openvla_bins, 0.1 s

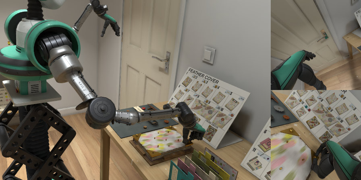R 242 239 1096, -7 93 37, 72 -21 66, 2, tips 19 34 106, 18 57 108, 7 45 62, -10 43 56, -22 42 51. L -159 -353 1550, -7 92 38, -81 17 -56, 96, tips 15 12 123, 21 -106 124, 4 -106 125, -13 -107 122, -28 -104 102. Base. Camera 651, 7 -92 -38

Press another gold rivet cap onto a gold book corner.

128 126 127 128 128 128 0 128 128 128 128 128 128 128 128 128 128 128 128 128 128 128 128 128 128 128 128 128 255 128 128 128 128 128 128 128 128 128 128 128 128 128 128 128 128 128 128
